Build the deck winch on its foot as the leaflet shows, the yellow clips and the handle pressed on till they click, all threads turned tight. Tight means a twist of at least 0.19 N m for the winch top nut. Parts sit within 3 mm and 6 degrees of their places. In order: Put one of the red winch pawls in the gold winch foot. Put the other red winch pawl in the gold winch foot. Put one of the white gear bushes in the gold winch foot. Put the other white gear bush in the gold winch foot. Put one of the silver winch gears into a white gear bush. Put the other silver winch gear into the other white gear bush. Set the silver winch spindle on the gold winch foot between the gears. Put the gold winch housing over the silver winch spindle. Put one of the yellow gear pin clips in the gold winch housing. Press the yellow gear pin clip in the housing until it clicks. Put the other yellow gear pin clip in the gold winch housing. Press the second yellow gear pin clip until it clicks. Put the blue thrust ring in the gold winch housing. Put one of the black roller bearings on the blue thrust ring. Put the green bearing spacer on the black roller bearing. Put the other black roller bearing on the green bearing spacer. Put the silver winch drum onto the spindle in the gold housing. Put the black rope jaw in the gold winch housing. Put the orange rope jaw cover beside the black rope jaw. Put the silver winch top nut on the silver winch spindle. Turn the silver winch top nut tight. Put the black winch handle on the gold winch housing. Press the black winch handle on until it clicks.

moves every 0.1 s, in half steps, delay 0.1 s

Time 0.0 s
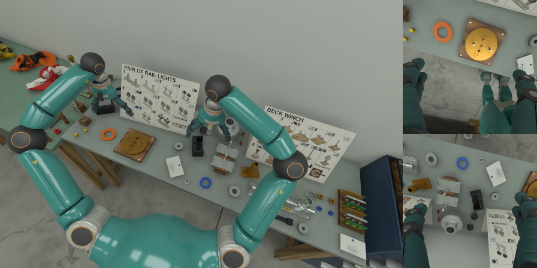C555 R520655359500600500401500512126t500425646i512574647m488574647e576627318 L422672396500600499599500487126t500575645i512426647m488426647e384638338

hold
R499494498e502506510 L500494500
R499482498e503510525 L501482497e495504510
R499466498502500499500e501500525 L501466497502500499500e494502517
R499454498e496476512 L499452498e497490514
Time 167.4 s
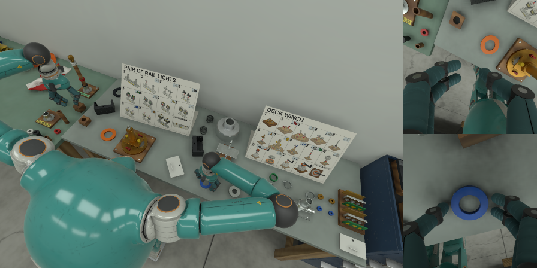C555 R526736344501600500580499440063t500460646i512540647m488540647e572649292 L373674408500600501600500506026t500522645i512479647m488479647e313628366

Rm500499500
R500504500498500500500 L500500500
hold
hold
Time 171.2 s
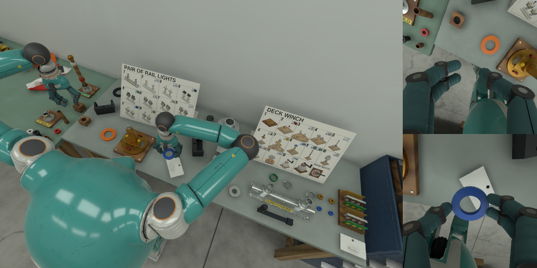C555 R479707369501600499600499492050t500465646i512533647m488532647e551646342 L373674408500600501600500506026t500522645i512479647m488479647e313628366

R414458546500468502500
R414456546500468500500
R414454546500470500500
R414456546500470502500
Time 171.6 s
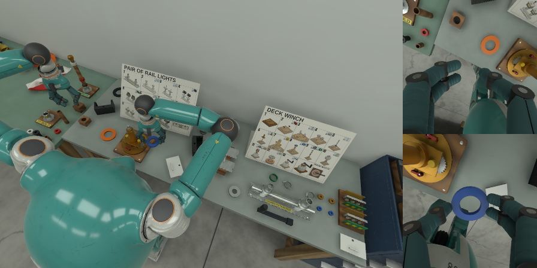C555 R461697379501600498599499516050t500465646i512533647m488532647e534642356 L373674408500600500600500506026t500522645i512479647m488479647e313628366

R416458545500470502500
R416462545500474500500
R420468544502478500500
R434486534502486500500
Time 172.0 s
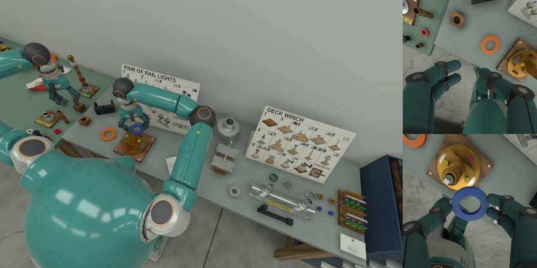C555 R442689389501600497593500536050t500465646i512533647m488532647e515638364 L373674408500600501600500506026t500522645i512479647m488479647e313628366

R455504524
R477508514
hold
hold
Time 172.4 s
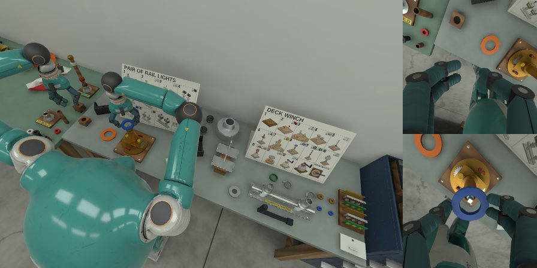C555 R434688393501600498592500540050t500465646i512533647m488532647e503637367 L373674408500600500600500506026t500522645i512479647m488479647e313628366

hold
R500510500
R500520500502500500500
R500530500
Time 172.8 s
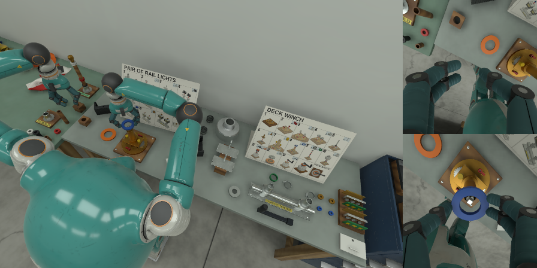C555 R434690393501600498592500540050t500465646i512533647m488532647e503637367 L373674408500600501600500506026t500522645i512479647m488479647e313628366

R500536500
R500534500
R500526500
R500518500
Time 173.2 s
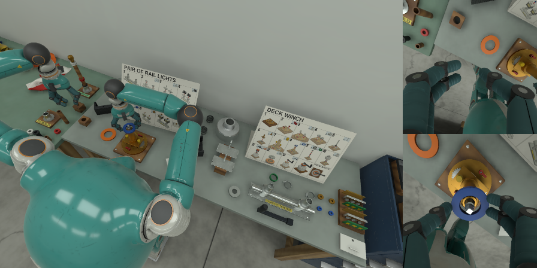C555 R434697393501600499592500540050t500465646i512533647m488532647e504641368 L373674408500600500600500506026t500522645i512479647m488479647e313628366

R500516500
R500522500
R500532500
R500544500
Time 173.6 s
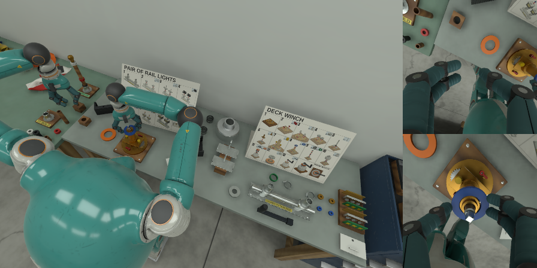C555 R434701393501600499592500540050t500465646i512533647m488532647e504643368 L373674408500600501600500506026t500522645i512479647m488479647e313628366

R500552500
R500550500
R500544500
R500530500
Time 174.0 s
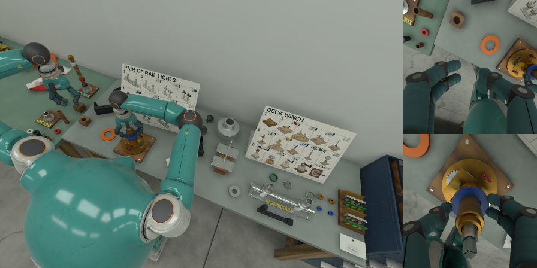C555 R434711393501600499592500540050t500465646i512533647m488532647e504649368 L373674408500600501600500506026t500522645i512479647m488479647e313628366

R500518500
R500508500
R500504500
R500502500
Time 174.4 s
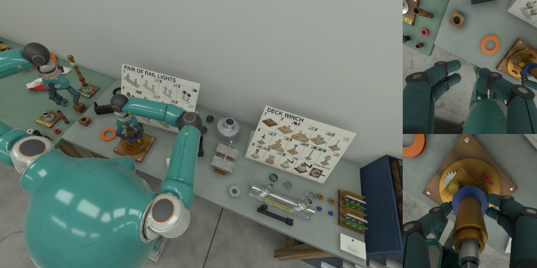C555 R434715393501600499592500540050t500465646i512533647m488532647e504652368 L373674408500600501600500506026t500522645i512479647m488479647e313628366

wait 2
Ri500499500
Rt500501500m500499500
Rt500499500i500501500m500501500
Rt500498500i500502500m500502500
Rt500496500i500504500m500504500
Rt500495500i500505500m500505500
Rt500495500i500506500m500507500
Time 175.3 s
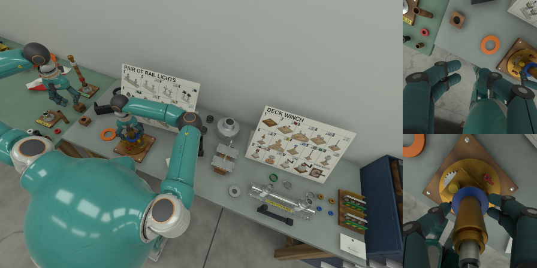C555 R434715393501600499592500540056t500462646i512535647m488535647e504652368 L373674408500600501600500506026t500522645i512479647m488479647e313628366

hold
hold
hold
R502498498
R513482486
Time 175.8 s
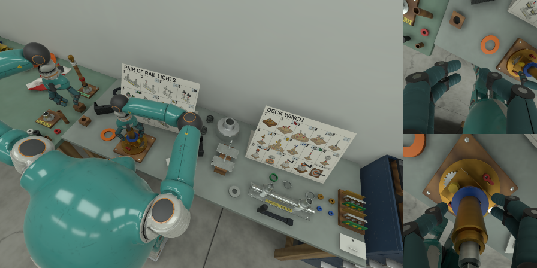C555 R434715393501600499592500540065t500458646i512540647m488540647e504652368 L373674408500600501600500506026t500522645i512479647m488479647e313628366

R527462475
R547446468
R562440463
R576442466
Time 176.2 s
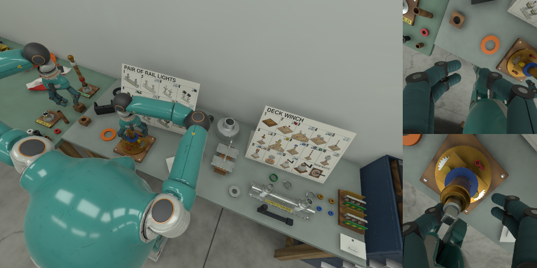C555 R441707388501600499592500540065t500458646i512540647m488540647e511648367 L373674408500600501600500506026t500522645i512479647m488479647e313628366

R587448474498502500500
R594460486498508500500
R599470495498518500500e582480453
R603484506498538500500e579484448
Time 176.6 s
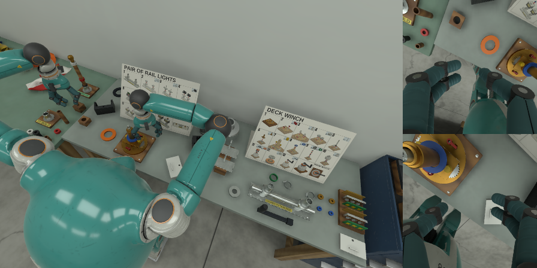C555 R460696383500600499593500536065t500458646i512540647m488540647e528642359 L373674408500600500600500506026t500522645i512479647m488479647e313628366

R605492514500558500500
R604502522500568500500
R603510528500570498500
R600516531500570498500
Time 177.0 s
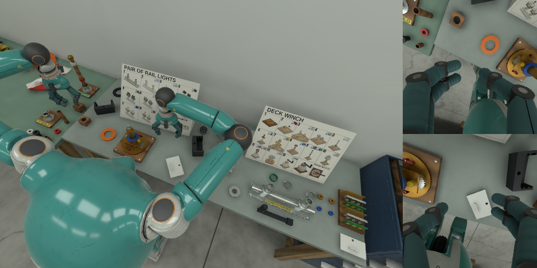C555 R482695387499600499600500494065t500458646i512540647m488540647e544640348 L373674408500600501600500506026t500522645i512479647m488479647e313628366

R597518535500570500500
R596522539502570500500
R594528543502568498500
R587536547500562498500
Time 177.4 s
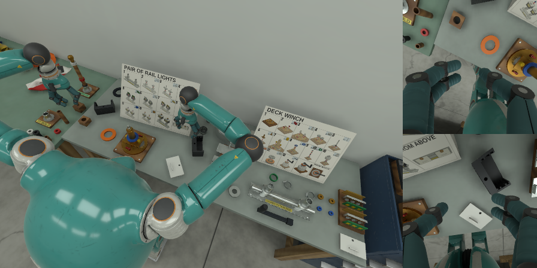C555 R503700395499600500583500445065t500458646i512540647m488540647e553642339 L373674408500600501600500506026t500522645i512479647m488479647e313628366

R579542554500554498500
R566550562500532498500
R552560567
R536564568
